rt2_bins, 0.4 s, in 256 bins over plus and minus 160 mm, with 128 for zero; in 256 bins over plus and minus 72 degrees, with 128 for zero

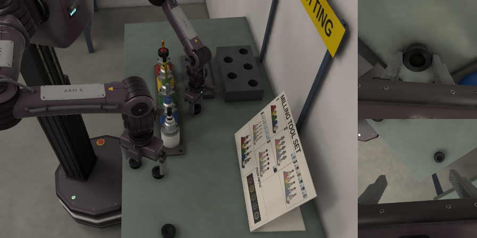R 454 -359 311, -1 0 -100, 98 -20 -1, 110. L 503 135 23, 0 0 -100, -35 -94 0, 49. Base. Camera 692 -855 1174, -16 61 -78, 97 25 -1

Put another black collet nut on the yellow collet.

0 128 128 128 128 128 128 0 128 127 128 128 128 128 167 128 128 128
